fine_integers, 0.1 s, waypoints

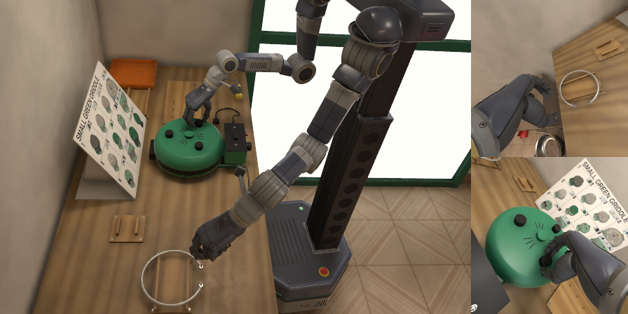R 468 -96 124, 0 0 -100, 92 39 0, 32, tips 16 24 124, 24 70 125, 7 70 125, -10 40 65, -21 40 58. L 500 503 208, 0 0 -100, -99 -16 0, 42, tips 15 -18 124, 23 -75 126, 6 -75 125, -10 -40 66, -21 -39 60. Base. Camera 614 1081 1092, -18 -70 -69, -98 17 8
46811,-9640,12351,-17403,-26139,70,3152,1552,2364,12423,2361,7008,12527,669,7024,12510,-1011,4022,6483,-2148,3960,5820,50006,50336,20828,23875,-20373,15,4166,1454,-1840,12447,2328,-7537,12566,585,-7475,12507,-968,-4005,6623,-2149,-3936,5964,0,0,0

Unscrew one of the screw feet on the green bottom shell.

46860,-9554,12368,-23653,-20584,51,3177,1537,2290,12422,2363,6996,12527,669,7084,12524,-1012,4023,6626,-2173,3972,5910,50068,50369,20801,23837,-20492,1,4197,1465,-1818,12448,2326,-7557,12568,582,-7494,12512,-970,-4018,6648,-2102,-3911,5889,-9,-11,-3
